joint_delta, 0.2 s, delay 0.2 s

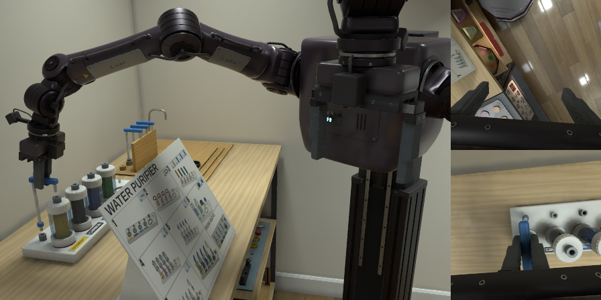R joints 114 10 131 57 48 39 67, 614 -526 973, 11 -17 -98, -83 -56 0, 13. L joints 158 29 -139 99 -79 53 140, 462 222 1178, 0 0 -100, 0 100 0, 110. Torso joints 708. Base. Camera 925 478 1363, -64 -70 -32, -73 68 -2

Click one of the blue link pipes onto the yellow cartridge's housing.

R489501503497495495500487 B500500500
